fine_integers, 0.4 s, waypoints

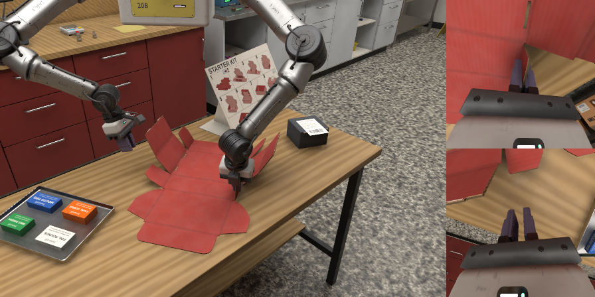R 328 -95 104, 4 27 -96, 99 -17 0, 13. L 416 274 39, -25 4 -97, 17 99 0, 2. Base. Camera 1319 316 740, -84 -8 -53, -10 100 0
32823,-9480,10372,-22566,-18959,-3078,1347,41580,27403,3913,-2418,-28708,-316,237,0,0,0

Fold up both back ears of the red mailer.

35729,-7326,4008,-22578,-18726,-900,1347,41571,27401,3923,-2413,-28712,-323,38,1,-1,0
